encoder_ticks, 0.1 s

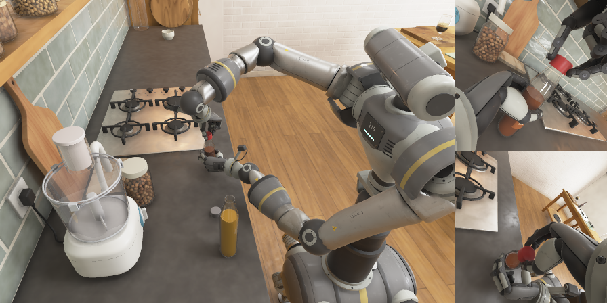R joints 115 36 -122 82 101 -109 167, 549 -292 168, -1 0 -100, -63 -78 1, 24, tips 8 17 104, 20 53 105, 6 53 105, -8 36 47, -18 35 43. L joints 45 -6 -70 73 -34 -28 154, 553 -303 81, 18 -97 -16, -98 -18 0, 26, tips 12 -16 104, 20 -54 105, 5 -54 105, -9 -37 47, -18 -35 42. Torso joints 286. Camera 605 566 772, -11 -77 -62, -99 14 1
3351,2461,656,2986,3195,813,3953,24,8,17,104,20,53,105,6,53,105,-8,36,47,-18,35,43,2559,1978,1249,2878,1662,1734,3798,26,12,-16,104,20,-54,105,5,-54,105,-9,-37,47,-18,-35,42,286

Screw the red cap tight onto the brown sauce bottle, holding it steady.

3358,2469,654,3017,3160,824,3907,24,9,17,104,20,54,105,6,54,105,-8,34,47,-18,35,43,2554,1976,1253,2879,1654,1729,3801,27,12,-16,104,21,-54,105,5,-54,105,-9,-36,47,-18,-35,43,286
